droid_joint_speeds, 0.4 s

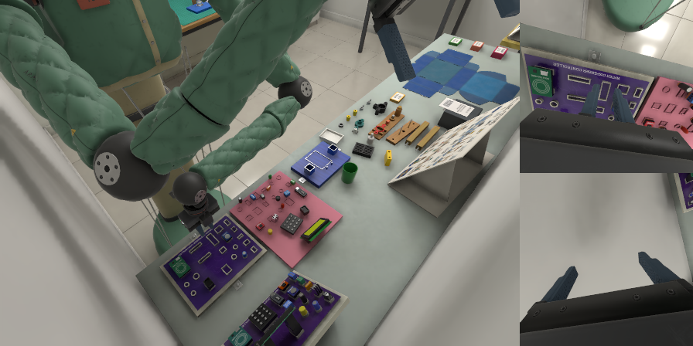R joints 67 -5 -49 93 -4 -116 -41, 862 151 1493, 78 -27 -57, -58 4 -81, 110. L joints 33 22 -78 108 36 -93 84, 487 -75 851, 0 0 -100, -9 100 0, 25. Torso joints 945. Camera 982 -190 1649, -53 37 -76, 62 78 -6

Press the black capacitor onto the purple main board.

[0.00, 0.01, 0.00, 0.01, 0.00, 0.00, 0.00, 0.00, -0.11, 0.49, 0.02, 0.35, 0.00, 0.14, -0.07, 0.77, 0.001]
